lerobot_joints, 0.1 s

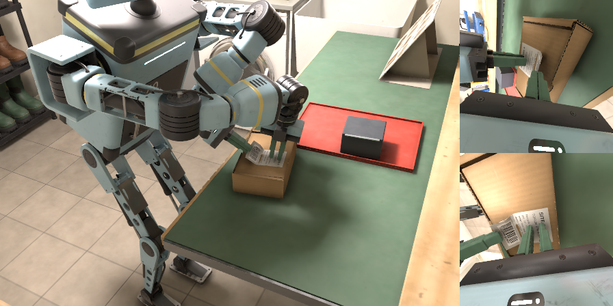R joints 110 -2 -95 67 96 -90 -40, 488 52 908, -16 -6 -99, 93 32 -17, 12. L joints 128 -9 -125 121 57 -100 65, 406 25 916, 76 27 -59, -56 -19 -81, 0. Torso joints 435. Base. Camera 995 -836 1662, -49 64 -59, 82 57 -5
{"right_j1.pos": 109.9, "right_j2.pos": -2.0, "right_j3.pos": -95.3, "right_j4.pos": 67.1, "right_j5.pos": 96.2, "right_j6.pos": -90.4, "right_j7.pos": -40.3, "right_grip.pos": 11, "left_j1.pos": 127.7, "left_j2.pos": -9.4, "left_j3.pos": -124.5, "left_j4.pos": 121.3, "left_j5.pos": 57.4, "left_j6.pos": -99.7, "left_j7.pos": 65.0, "left_grip.pos": 0, "t1.pos": 435.0, "forward.pos": 0.0, "left.pos": 0.0, "turn_left.pos": 0.0}

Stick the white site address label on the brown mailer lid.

{"right_j1.pos": 109.6, "right_j2.pos": -1.9, "right_j3.pos": -95.5, "right_j4.pos": 67.1, "right_j5.pos": 96.2, "right_j6.pos": -90.3, "right_j7.pos": -40.4, "right_grip.pos": 11, "left_j1.pos": 128.2, "left_j2.pos": -9.4, "left_j3.pos": -124.1, "left_j4.pos": 122.1, "left_j5.pos": 57.5, "left_j6.pos": -100.0, "left_j7.pos": 65.0, "left_grip.pos": 14, "t1.pos": 434.6, "forward.pos": -0.1, "left.pos": 0.0, "turn_left.pos": 0.0}
